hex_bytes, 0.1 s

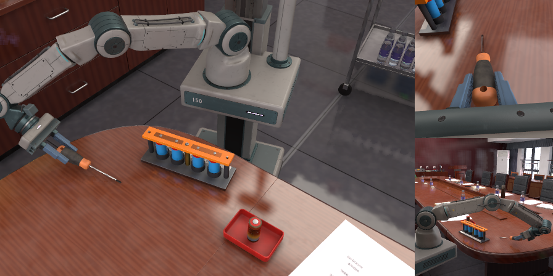R -391 868 800, 76 58 -30, -37 1 -93, 32. Camera 1682, 0 71 71, 100 0 0

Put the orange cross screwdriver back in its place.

7A580782B800800800CBD
